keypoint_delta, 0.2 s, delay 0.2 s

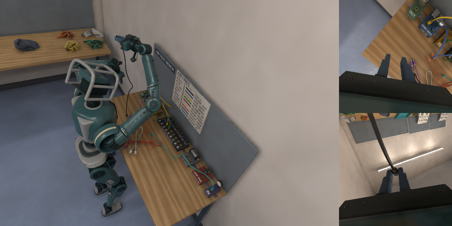R -228 584 1166, -79 8 60, -61 0 -80, 16. L -275 1059 1375, 14 96 25, 86 1 -51, 27. Base. Camera 1344, 9 70 71, 99 -13 0

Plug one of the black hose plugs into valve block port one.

R499479499492496490511496515 L500500500 B500500500
